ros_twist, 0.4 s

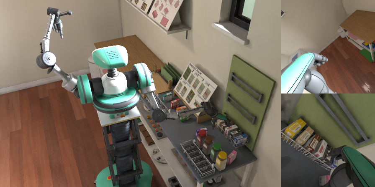R -333 -667 215, -18 -3 -98, -1 -100 3, 94, tips 15 -7 124, 21 101 125, 4 104 125, -12 104 122, -28 102 103. L 393 267 793, 0 0 -100, -100 0 0, 96, tips 15 12 123, 21 -106 124, 4 -106 125, -13 -107 122, -28 -104 102. Base. Camera -1457 252 1543, 77 -23 -60, -32 -95 -4

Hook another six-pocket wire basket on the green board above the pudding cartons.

right_twist: {linear: {x: -0.041, y: 0.080, z: -0.015}, angular: {x: -0.02, y: -0.25, z: -0.62}}
right_gripper: {position: 0.073}
right_thumb: {thumb_x: 0.000, thumb_y: 0.007, thumb_z: 0.000}
right_index: {index_x: 0.000, index_y: -0.012, index_z: 0.001}
right_middle: {middle_x: 0.000, middle_y: -0.015, middle_z: 0.000}
right_ring: {ring_x: 0.000, ring_y: -0.018, ring_z: 0.000}
right_little: {little_x: 0.001, little_y: -0.014, little_z: 0.007}
left_twist: {linear: {x: 0.000, y: 0.000, z: 0.000}, angular: {x: 0.00, y: 0.00, z: 0.00}}
left_gripper: {position: 0.096}
left_thumb: {thumb_x: 0.000, thumb_y: 0.000, thumb_z: 0.000}
left_index: {index_x: 0.000, index_y: 0.000, index_z: 0.000}
left_middle: {middle_x: 0.000, middle_y: 0.000, middle_z: 0.000}
left_ring: {ring_x: 0.000, ring_y: 0.000, ring_z: 0.000}
left_little: {little_x: 0.000, little_y: 0.000, little_z: 0.000}
cmd_vel: {linear: {x: 0.000, y: 0.000}, angular: {z: 0.000}}
